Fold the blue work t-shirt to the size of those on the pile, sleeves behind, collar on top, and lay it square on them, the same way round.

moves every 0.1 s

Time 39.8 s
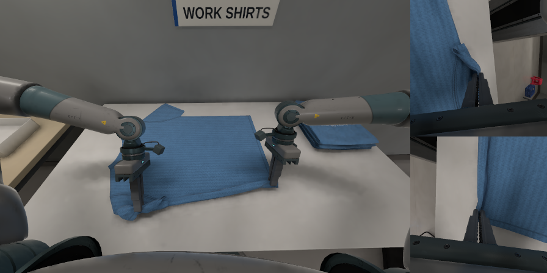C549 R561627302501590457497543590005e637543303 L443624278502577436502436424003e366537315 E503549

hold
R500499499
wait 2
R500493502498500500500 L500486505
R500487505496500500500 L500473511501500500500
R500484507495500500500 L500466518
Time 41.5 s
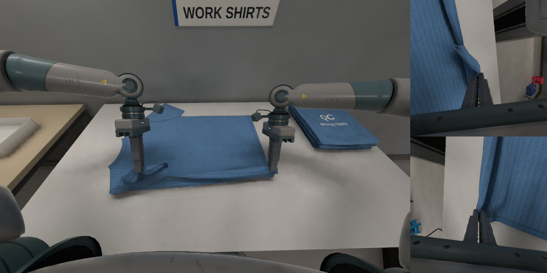C549 R561619312502583445497555583005e631541309 L443606303502578438502437422003e367526314 E503549

R500501514495500500500 L499502538
R500502514496500499500 L499506537498500500500
R500503513496500499500 L499509537498500500500
R499504513496500500500 L499513535497500500500
R500506512496500500500 L499517533e521512519
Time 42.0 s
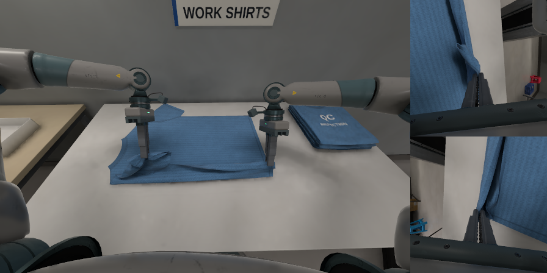C549 R561620318502579439498561579005e627542313 L442608320502576435502435424003e373529319 E503549

R500508512496500500500 L499520530498500500500
R500509511496500500500 L500522528498500501500
R500510509496500500500 L500525524498500500500
R499510508496500500500 L499527521497500500500
R499511506496500500500 L499529518497500500500
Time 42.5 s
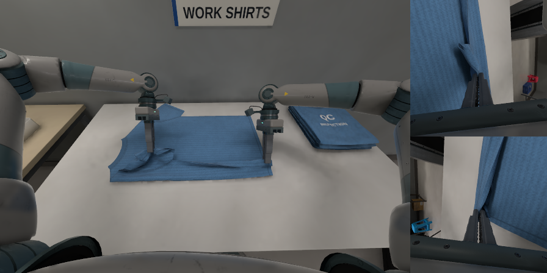C549 R561624323502575434498566575005e623546316 L442617331502573432502432427003e380535325 E503549

R500511505496500500500 L499529514
R500508503 L500522509
L500512504499500500500
hold
L500501499500500500500
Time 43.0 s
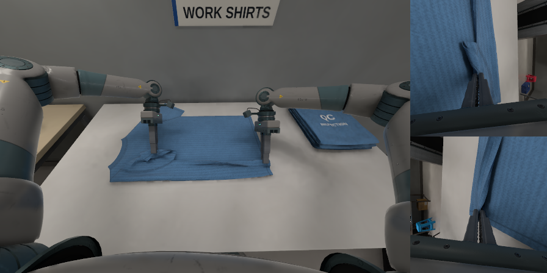C549 R561627324502573431498569573005e621549318 L442625335502572430502430428003e383541328 E503549

hold
hold
L500499499
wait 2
R500500500498500500500 L500501503498500500500
R500502501496500500500 L500503508497500500500
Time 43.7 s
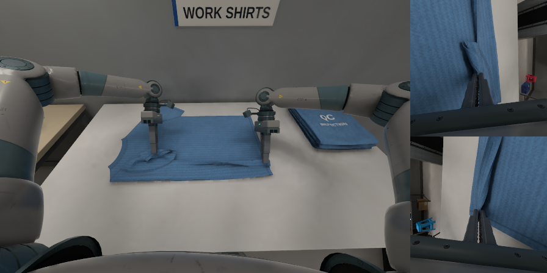C549 R561627325502572431498569572005e621549318 L442625336502571430502430429003e384541329 E503549

R500503501495500499500 L500505511496500500500
R500503502495500499500 L500506513496500500500
R500503501496500500500 L500506513496500500500
R500503501496500500500 L500506511496501500500
L500504508
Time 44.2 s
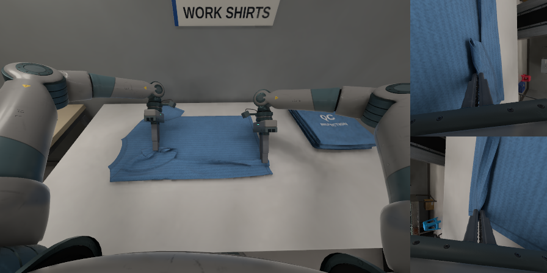C549 R561628325502568426498574568005e618552320 L442628341502567426502426433003e389546332 E503549

hold
hold
hold
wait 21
L500499500
L502499502
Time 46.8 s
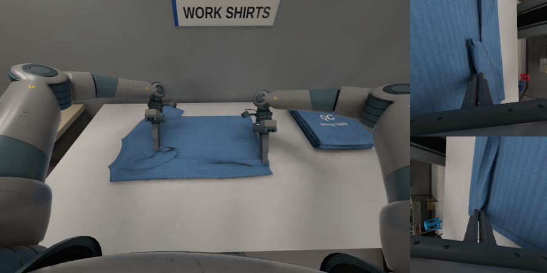C549 R561629326502567426498574567005e617553320 L441628342502567426502426433003e390547333 E503549

L503499505e511499505
L505499506e513500506
R500499498500500500505 L505499507500500500510
L504498505500500500507
R500497499500500500511 L502497503500499500514
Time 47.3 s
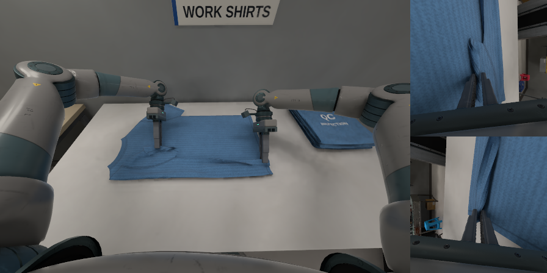C549 R561628325502567426498574567009e617552320 L443628344502567426502426433010e393546334 E503549

R500497500 L500496501
R500497501500500500510e496496503 L500496501500500500510
R500497501e496496502 L500496501
R500497502500500500505 L500496502500500500505
R499493510502500500500 L500492509502500500500
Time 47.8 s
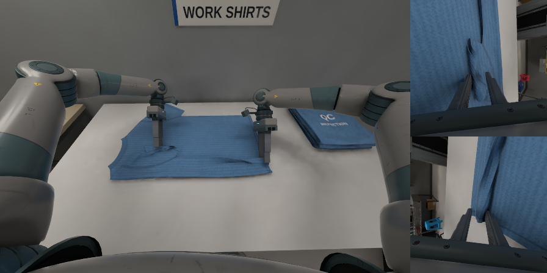C549 R561627326502567426498574567035e617551321 L443627345502567426502425433035e394545334 E503549

R499489518503500500506 L500487518503500500505
R499484526504500500500 L499482526504500500500
R499482530505499500500 L499480529505500500500
R499480536509499500500 L499480531509500500500
R499479542514500500500 L500480532514500501500
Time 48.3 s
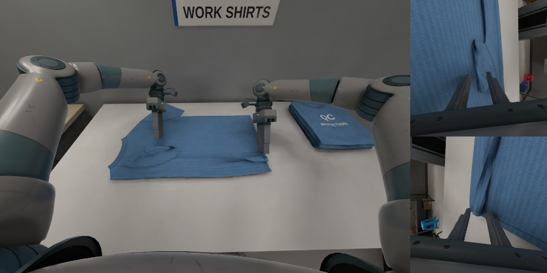C549 R560622336502571429498571571041e613548323 L443621354503571429502429429040e397542335 E503549

R499478546517500501500 L501479532517500501500
R499478548519500501503e492478503 L501478533519500501503
R499478549520500501500e490476504 L501478533519500501500
R499478550520500500500 L501479534520500500500
R498478550519500500500 L501479534520500500500
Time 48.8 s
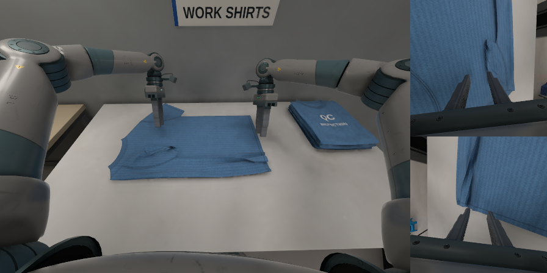C549 R560614355501586449497551586044e611539323 L443613368502586449503449414043e396533334 E503549

R498477550519500500500 L501478534520500500503
R498477550520500500500 L501477534519500501500e501478495
R499478548519500500503 L501478533518500501500e503479496
R500484534514500500500 L501484524513500501500
R500490519 L501490513508500500500
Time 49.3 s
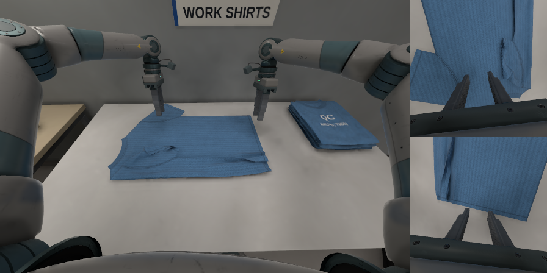C549 R559605374501596471497529596047e608532324 L443605381501596471503471404046e395524331 E503549

hold
hold
hold
hold
hold
hold
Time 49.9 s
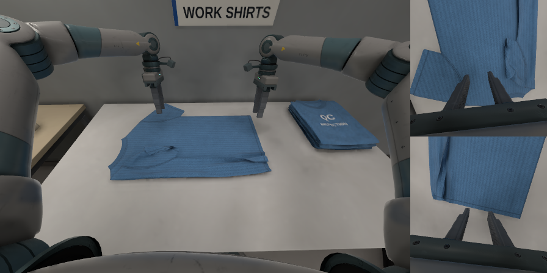C549 R559604376501597474497526596047e608531324 L443604382501597474503474403046e395523331 E503549

R501507511503500500497 L495508513504500500500
R501515524506500501495 L489516528507500500500
R501522534508500501500 L485522540510500500500
R501525538508500500497 L483525546511500501500
R502525539509500500500 L483525547512500501500
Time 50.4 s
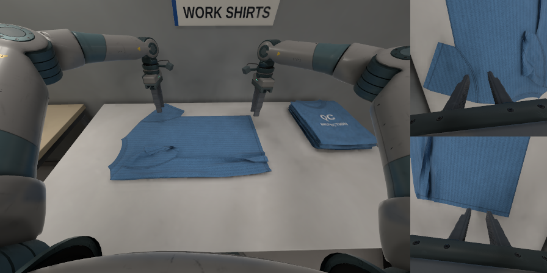C549 R559611387500598481497519598039e605535326 L439611395501599484503484401046e396527332 E503549

R501525539509500500500 L483525546513500501500
R502524539510500500500 L483524546513500501500
R501525537509500500500 L483524544513501501500
R501525530507500500500 L487525535
R501526520505500500497 L490526523506500500500
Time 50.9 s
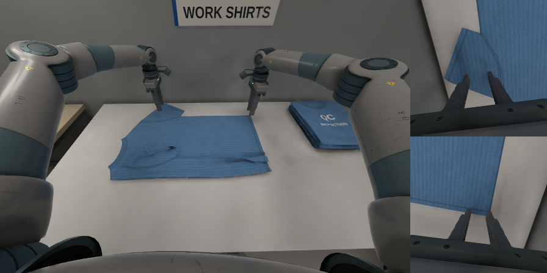C549 R560622401500600491497509600039e598542330 L433622412500600498503498400046e400535335 E503549

R501526513 L494526514503500500500
R501525508 L495525508
R501520505 L498520504
R501515502 L499515501e509510504
R500510500 L500509500
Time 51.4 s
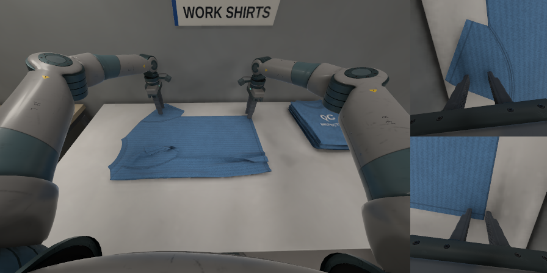C549 R560630404500600493497507600036e595548331 L431631415500600500503500400046e402542337 E503549

R500508499 L500507499
R500507499 L500506499
R500507499 L499507498
hold
hold
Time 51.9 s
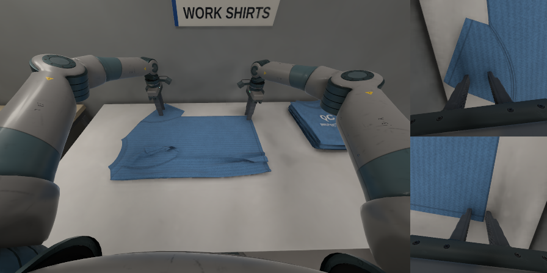C549 R560633405500600494497506600036e594550332 L431633415500600500503500400046e402543337 E503549

hold
hold
R500502497499500500497 L500502498500500500496
R500502496499500500493 L500502496500500500490
L500502495
R500502495500500500496 L500502494500500500496
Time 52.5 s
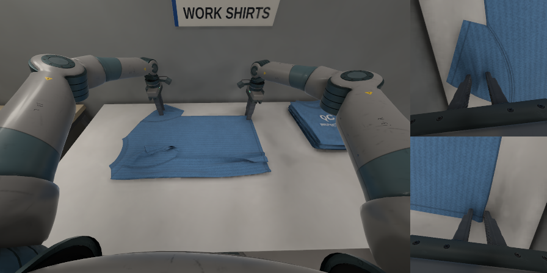C549 R560633404500600493497507600029e594550332 L431633415500600500503500400036e402543337 E503549

R500502494 L500502494
R501502494500500500495 L500502494500500500494
L500502494
R501502495500500500497 L500502494499500500495
L500502494
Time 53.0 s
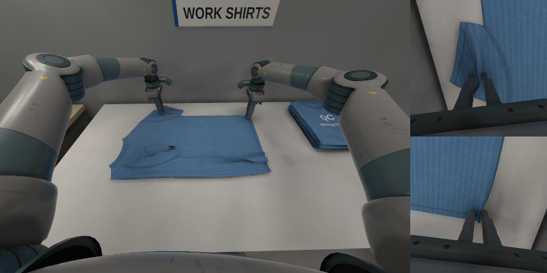C549 R560633403500600493497507600017e596549332 L431633413500600501503501400021e400542337 E503549

R501502495500500500496 L500502493499500500494
R501502495 L500502493
R501502495500500500497 L500502493500500500495
R501502495 L500502494
R501502495500500500497 L500502494500500500497
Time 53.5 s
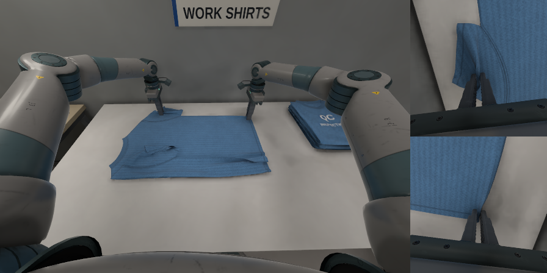C549 R560633402500600494497506600010e597549331 L431633412500600501503501400011e398541336 E503549

R501502495 L500502494
R501502495 L500502494499500500497
hold
L500502496499500500504
hold
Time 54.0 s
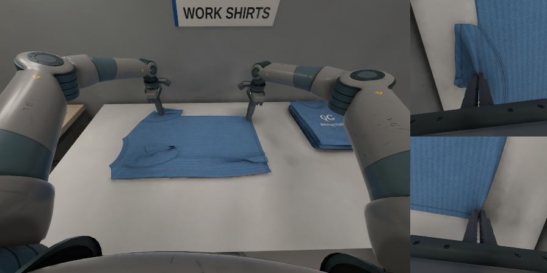C549 R560633401500600494497506600006e598549330 L431633411500600500503500400004e397541336 E503549

R501502498499500500490 L500502497500500500495
hold
hold
hold
hold
hold
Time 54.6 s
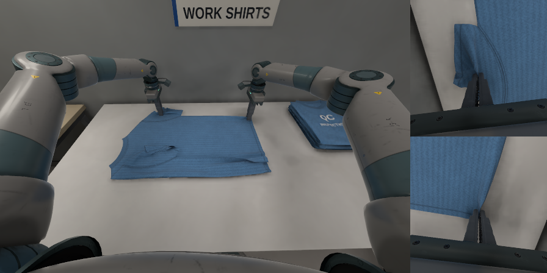C549 R560633401500600493497507600004e598549331 L431633410500600500503500400003e397541335 E503549

R500495497503500500500e505492497 L500491497
R500487496506500500500e513488494 L500480496
R501480494509500500500e521483490 L501471493
R501476492510500501500e524483488 L501465490502500500500
R501476490510500501500 L501466485503500500500
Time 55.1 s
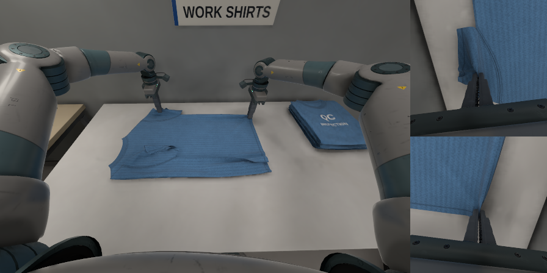C549 R560627399500600502497498600004e604543327 L431624408500600501503501400003e395536333 E503549

R501478488509500501500 L500467483505500500500
R500479487509500500500 L501470480506500500500
R500481485509500500500 L501472477507499500500
R500482483510500500500 L501474473507500500500
R501484480510500501500 L501476470507500500500e477478480
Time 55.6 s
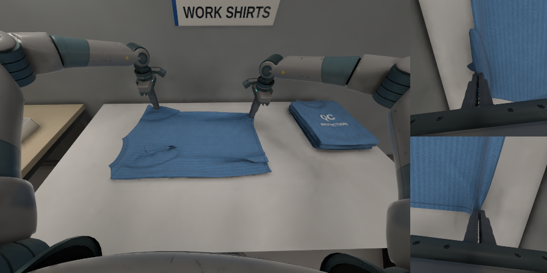C549 R560620394500599515497485599004e614537321 L432613400500599510503510401003e385526326 E503549

R501485479510500501500 L501479468506500500500
R501487478509500501500 L501482466506500500500
R500489477509500501500 L501485465506500500500
R500491476509500500500 L501488463507500500500
R500494475510500500500 L501492462507500500500
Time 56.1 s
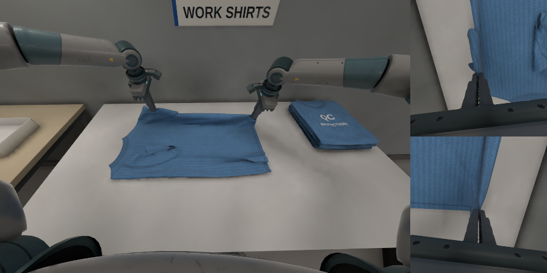C549 R561616386499596528497472596004e624533313 L432607387500598519503519402003e375519317 E503549

R501496475510500500500 L501495462507500500500
R501498475510500501500 L501498462507500500500
R501500475509500501500e516500485 L502501462506500500500
R501503476509500501500e515503486 L502505463507500500500e480510485
R501505476509500500500 L502508463507500500500e481514487
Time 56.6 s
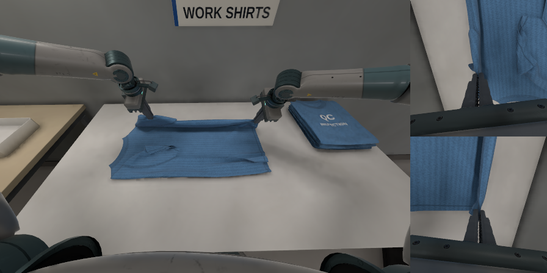C549 R561616376499592540497460592004e632533307 L433608373499596529503529404003e366518309 E503549

R501507477509500500500 L501512465507500500500
R501509478510500500500 L501514467507500500500
R500511480510500500500 L501517469507500500500
R500512481510500500500 L501519471507500500500
R500513483510500501500 L501522474507500500500
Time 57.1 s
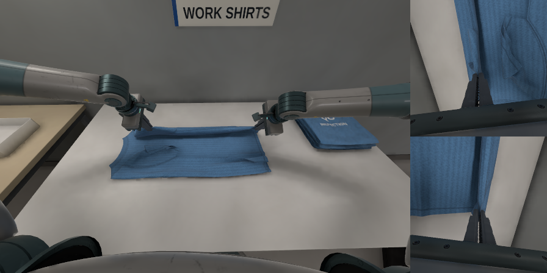C549 R561619369499586551497449586004e637538303 L433613361499593537503537407003e359524305 E503549

R500515485510500501500 L501524477507500500500
R500516487510500501500 L501526480507500500500e493531501
R500516489509500500500 L501525484507500500500
R500512493507500500500 L500519489
R500506496
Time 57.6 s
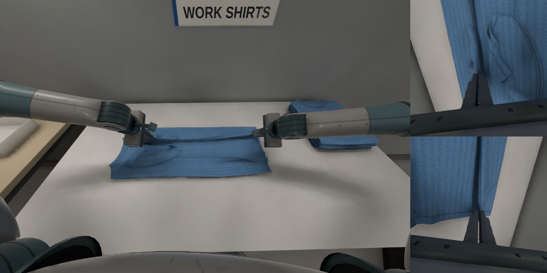C549 R561626365498579561497439579004e640546300 L433623354499589545503545411003e357534304 E503549

hold
hold
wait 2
R500500496501500500500 L500500495499500500500
R500501493502500500500 L500500490498500500500
R500503491504500500500 L500500487497500500500
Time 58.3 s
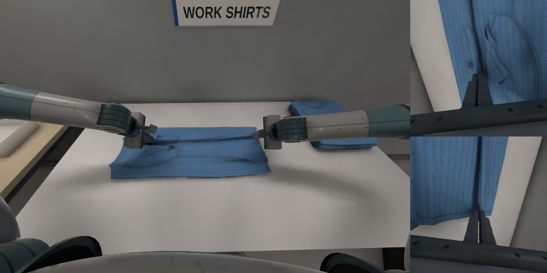C549 R561626364498578563498437578004e641548300 L433624353499589545503545411003e356535304 E503549

R500503490504500500500 L501500486496500500500
R500503490504500500500 L501500485495500500500
R500503491504500500500e502507499 L501500486495500500500
R500502493e502504499 L500500489
Re500502501
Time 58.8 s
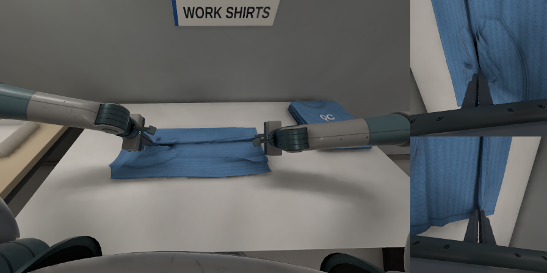C549 R561628360498575566498434575004e641551299 L433625348499592540503540408003e356534304 E503549

hold
hold
hold
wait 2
R501499499500500500510 L500498499500500500510
R501498498499500500511 L500498498500500500514
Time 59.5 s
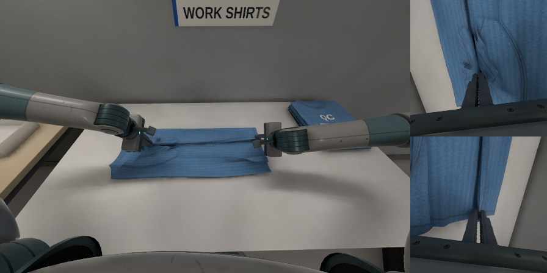C549 R561628360498574567498433574014e641551299 L433625347499592539503539408013e356534304 E503549

R501497497498500500500 L500497498499500500500
R500497497498500500507 L501498497499500500509
R500497497498500500500 L500498497
R500496496497500500507 L500497497498500500505
R500491492494500500500 L500490494495500500500
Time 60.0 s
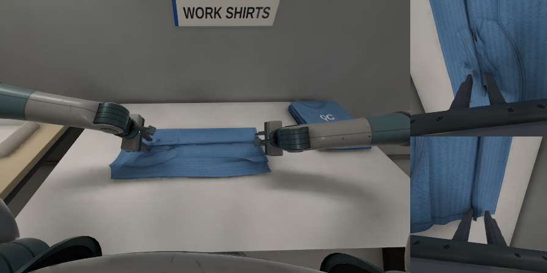C549 R561627359498576565497435576029e642550299 L433624346499593538503538407031e356534304 E503549

R500486487490500500507 L500483492492500500505
R500481483487500500500 L501478489490500500500
R501479482484500500500 L501476489488500500500
R501477484482500499500e494464501 L500477493488500500500
R501476488479500499500 L499478497488500499500e505482499
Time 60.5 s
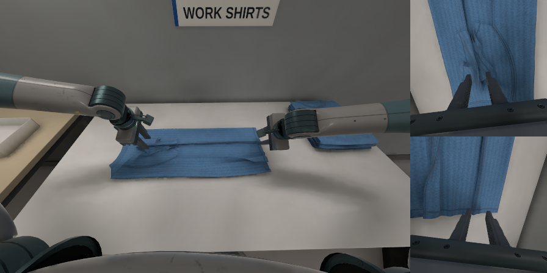C549 R562621354498586551497449586036e642540298 L433617343499597525503525403036e356528302 E503549

R500475491477500499500 L499480500488500499500
R499474492476500500503 L499480502489500499503
R499474492476500500500 L499480503489500500500
R499473492476500500500 L499480503489500500504
R499473492476500500500 L498480503489500500500
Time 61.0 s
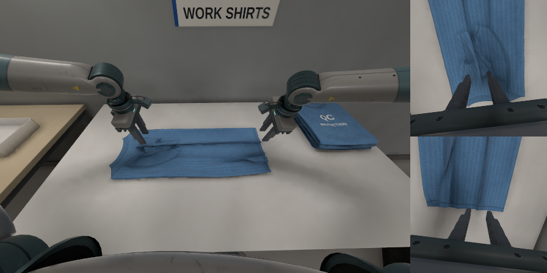C549 R562613351500597525497475597039e637528300 L433610344500599511503511401040e358523302 E503549

R499474492477500500500 L498481502490500500500
R498480493483500500500 L498486501492500500500
hold
L500496500
hold
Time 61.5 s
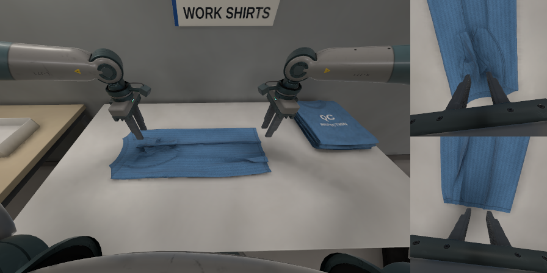C549 R562605349500600500497500600039e633524303 L432605345500600500503500400040e360521303 E503549

hold
hold
B500499500
B498491500
B495476500
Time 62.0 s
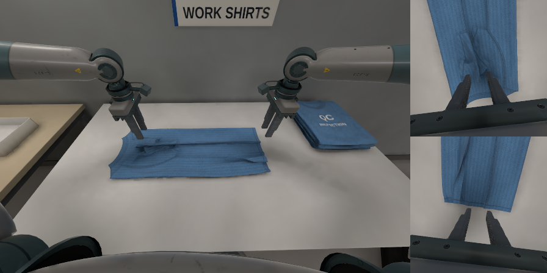C549 R562605349500600500497500600039e633524303 L433605345500600499503499400040e360521304 E503549

B491461500
B489452500
B488451500
B490457500
B493470500
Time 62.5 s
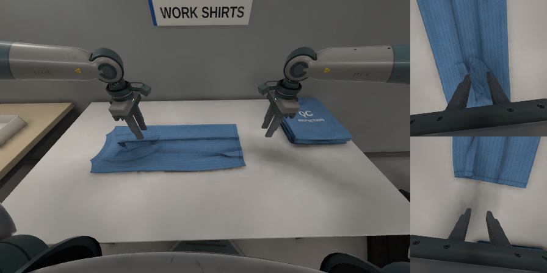C549 R561605349499600500497500600039e629524304 L432604345499600500503500400040e356521305 E503549

B497487500
hold
R496498500
hold
hold
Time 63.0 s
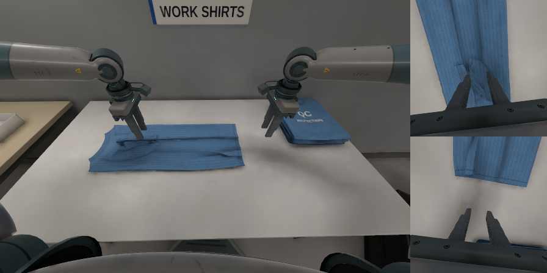C549 R562605349500600500497500600039e634524303 L433605345500600500503500400040e361521304 E503549

hold
hold
hold
hold
hold
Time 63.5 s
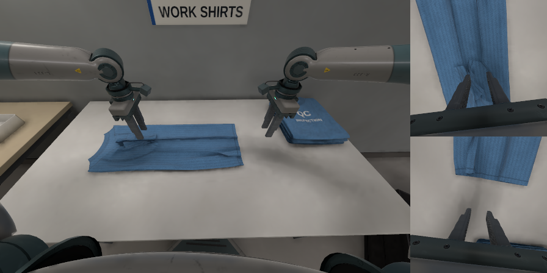C549 R562605349500600500497500600039e633524303 L432605345500600500503500400040e360521304 E503549

hold
hold
R495501495500507500500 L517500505500493500500
R489504491500515500500 L533500510500485500500
R485506488500520500500 L548501515500480500500
R484507487500523500500 L553501517500477500500e548489539
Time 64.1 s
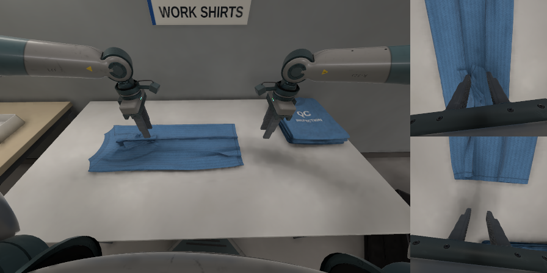C549 R559606347500600500509500600039e632524305 L440605348500600500515500401040e367519310 E503549

R484506486500523500500 L555502517501476500500e550488537
R483506485500524500500 L555501517501476500500e552489535
R483506485500524500500 L555501517501476500500e553492533
R482506485500524500500 L555501518501476499500e553494530
R482506486500524500500 L555501518501476499500
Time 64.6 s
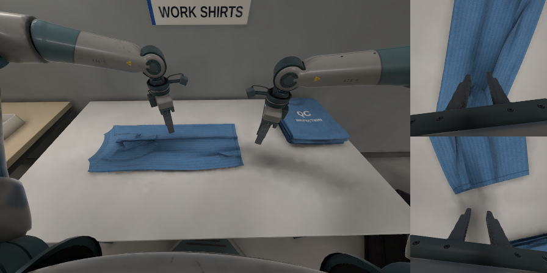C549 R553609342500600500540500592039e628523307 L461606355499600500546500411040e386515324 E503549

R482506486500524500500 L554501518501477499500
R482506486500524500500 L555501517501477499500
R483507485500523500500e487497510 L554502517501477500500
R485507487500523501500e490498508 L554505517501476501500
R487508489499524502500e493500506 L554509517501476501500
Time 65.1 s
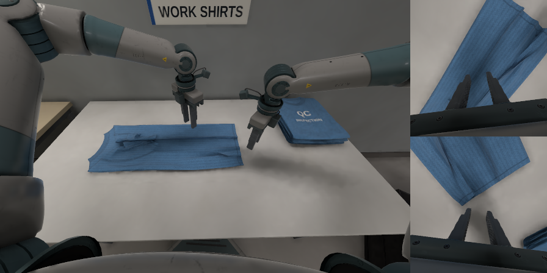C549 R546612337500600500567500574039e623522311 L483607363499600500572501430040e408514333 E503549

R488509490499524502500 L554513517501476501500
R489509491499524502500 L554514518502476502500
R489509492499524503500 L553514518502476502500
R489509492499524503500 L553514517502477502500e566512509
R489509492499524503500 L553514517502477502500
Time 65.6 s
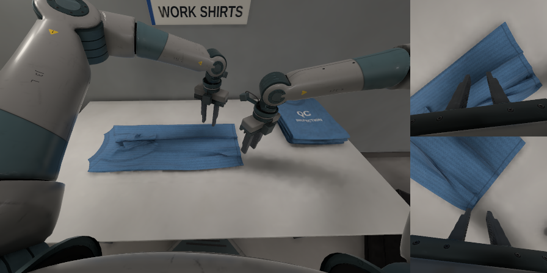C549 R542615333497600499588503548039e622523312 L504612370496600500590504458040e432517338 E503549

R489509492499523502500 L553514518502477502500
R489509492499523502500 L553514517502476502500
R489509492499523502500 L553514518502476502500
R489509492499524503500e496505504 L553514517502476502500
R490508492499523503500 L550513516502478502500
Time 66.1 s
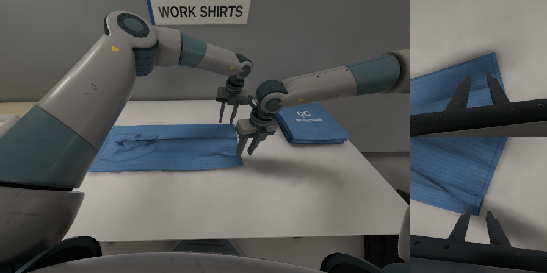C549 R537619331493600499598507518039e620525314 L525618378492600499599508489040e458525339 E503549

R492505494499517502500 L536509511502484501500
R495502496 L520505505
L507501502501496500500
hold
hold
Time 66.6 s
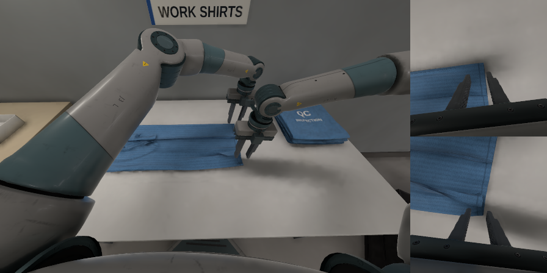C549 R536621329491600499600509503039e620525315 L534621381491600499600509503040e470531337 E503549

hold
R499508499 L499508499
R498516499 L499516499
R498524499 L499523499
R498525500 L499525499
